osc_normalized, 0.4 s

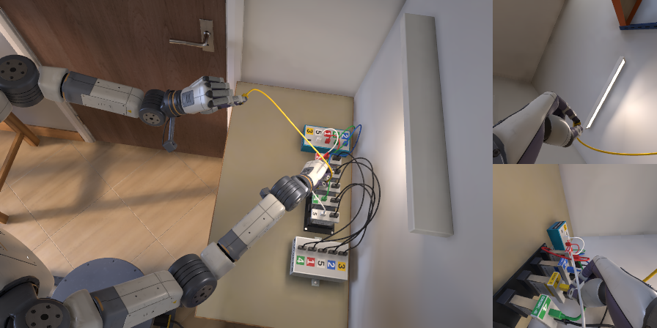R 773 -468 943, 34 -60 -72, 89 46 4, 0, tips 15 42 125, 16 52 126, 7 45 63, -10 43 56, -22 42 51. L 683 -201 1249, 73 -67 -15, 15 36 -92, 0, tips 16 -40 124, 16 -59 125, 7 -45 63, -10 -43 56, -22 -41 51. Base. Camera 276 -483 2000, 35 21 -91, 60 -80 4

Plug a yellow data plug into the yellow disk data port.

[0.001, 0.006, 0.038, -0.010, -0.017, 0.000, 1.00, -0.005, -0.047, 0.018, -0.012, 0.049, 0.024, 0.000, -0.006, 0.010, -0.006, -0.004, 0.010, 0.005, -0.006, 0.013, 0.000, 0.000, 0.000, 0.000, 0.000, 0.000, 0.99, 0.000, 0.000, 0.000, 0.000, 0.000, 0.000, 0.000, 0.000, 0.000, 0.000, 0.000, 0.000, 0.000, 0.000, 0.000, 0.000, 0.000, 0.000]
